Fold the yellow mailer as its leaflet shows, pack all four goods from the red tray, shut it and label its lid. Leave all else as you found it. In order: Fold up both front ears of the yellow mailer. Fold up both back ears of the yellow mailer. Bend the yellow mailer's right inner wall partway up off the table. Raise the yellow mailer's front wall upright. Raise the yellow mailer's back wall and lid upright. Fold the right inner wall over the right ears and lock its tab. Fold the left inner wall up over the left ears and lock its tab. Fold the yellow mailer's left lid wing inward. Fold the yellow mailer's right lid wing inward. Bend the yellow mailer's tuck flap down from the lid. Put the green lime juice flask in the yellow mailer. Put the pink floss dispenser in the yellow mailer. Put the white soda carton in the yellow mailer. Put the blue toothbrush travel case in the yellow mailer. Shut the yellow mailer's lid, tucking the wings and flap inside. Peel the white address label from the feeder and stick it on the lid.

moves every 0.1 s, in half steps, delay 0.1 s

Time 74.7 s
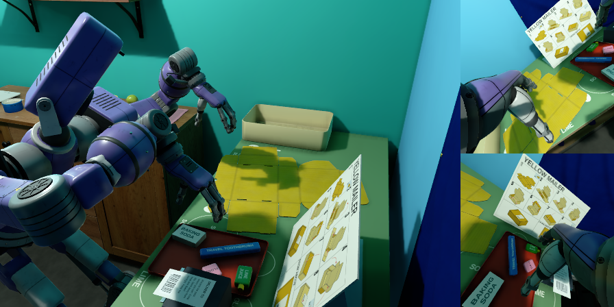C528 R481632432500600500590500456096t515488623i521606624m504606625r487607622e424592376 L486618520500600500410500543096t515512623i521394624m504394625r487393622e436621577

hold
R500496500 L500496500
R500486500e498486501 L498486501e502490499
R498472501e494474502 L498474501e502480499
R498460501e493462504 L500462500e502466499
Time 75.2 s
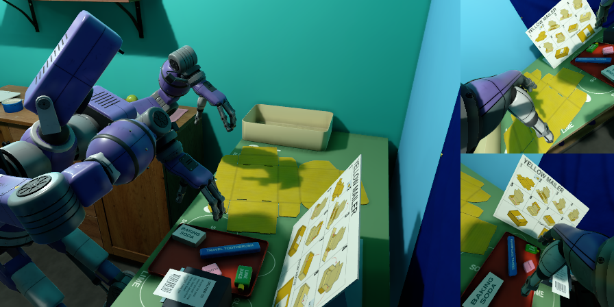C528 R481629432500600500590500456096t515488623i521606624m504606625r487607622e423589376 L486615520500600500410500543096t515512623i521394624m504394625r487393622e436618577

R500452500e491454505 L500452500500500500500e502456499
R500444500499500498500e491448505 L500444500e503448500
R500446500e491450505 L500444500e501446502
R500454500e493456504 L499454498e498454501
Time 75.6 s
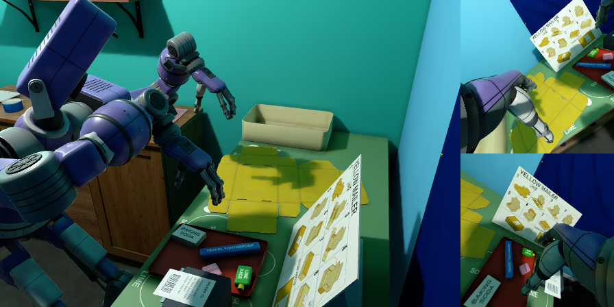C528 R481617432501600499590499456096t515488623i521606624m504606625r487607622e421578377 L486603520500600500410500543096t515512623i521394624m504394625r487393622e437607577

R500458500e493458504 L499456498e498458501
R500460500e494460502 L500460500e498460501
R500460500e494460502 L500460500e498460501
R500456500e493456504 L500456500499500498500e496456501
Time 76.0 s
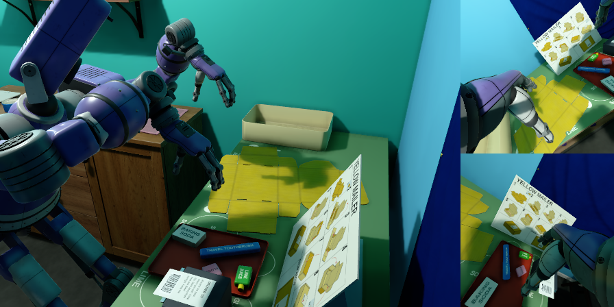C528 R481608432501600499590499456096t515488623i521606624m504606625r487607622e420569378 L486594520500600500410500543096t515512623i521394624m504394625r487393622e437598577

R500456500e493454504 L500456500e496454501
R500456500e494456502 L500456500e500456500
R500456500e494456502 L500456500e500456500
R502454499e493454504 L503456500e500452500
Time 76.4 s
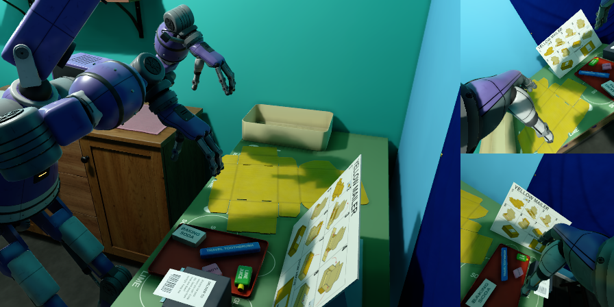C528 R481598432501600499590499456096t515488623i521606624m504606625r487607622e419559379 L486584520501600499410501543096t515512623i521394624m504394625r487393622e436588577

R500464500e494462502 L502464499e498460501
R500470500e494466502 L500468500e499466498
R500476500e494466502 L500474500501500502500e497472500
R502490499501500502500e497478503
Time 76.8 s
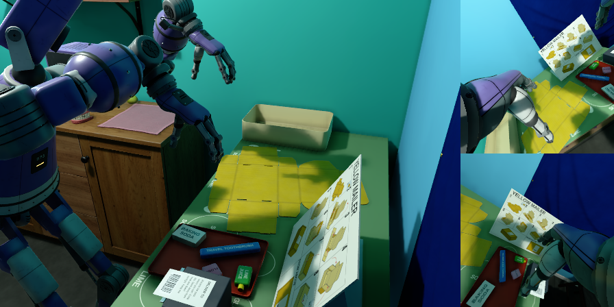C528 R481591432501600499590499456096t515488623i521606624m504606625r487607622e417551380 L486577520501600500410501543096t515512623i521394624m504394625r487393622e436580577

Re500498500 L502500499
hold
hold
hold
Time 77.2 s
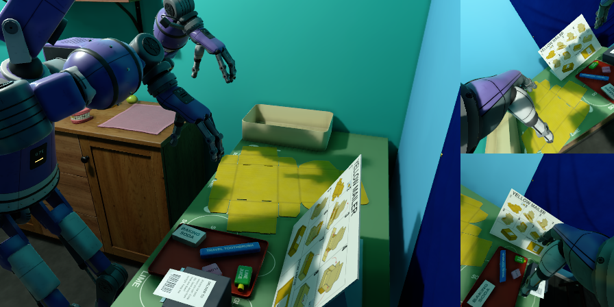C528 R481591432500600500590500456096t515488623i521606624m504606625r487607622e417551380 L486577520500600500410500544096t515512623i521394624m504394625r487393622e436580577

hold
B501503501
B502507503
B503512506
B505517508
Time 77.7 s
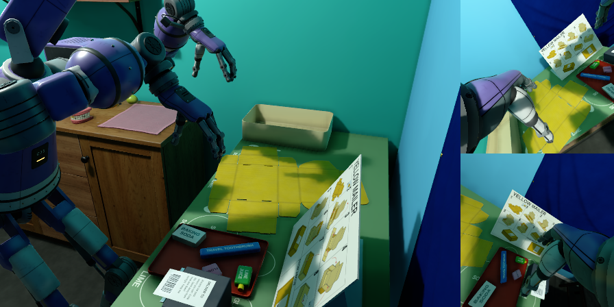C528 R483591435500600500590500457096t515488623i521606624m504606625r487607622e420551382 L488577523500600500410500543096t515512623i521394624m504394625r487393622e437580580

B506522511
B507525512
B508528514
B509532515
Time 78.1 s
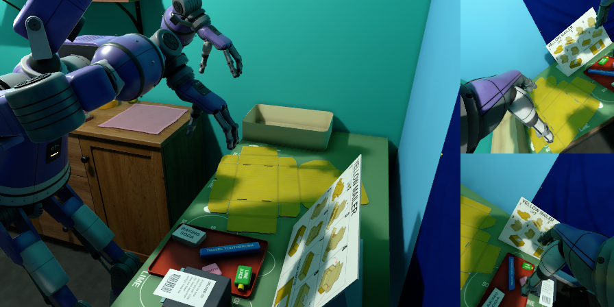C528 R492591448500600500592500460096t515488623i521606624m504606625r487607622e431551393 L493577536500600500408500539096t515512623i521394624m504394625r487393622e440580591

B510534516
B510536517
B510537518
B510537518
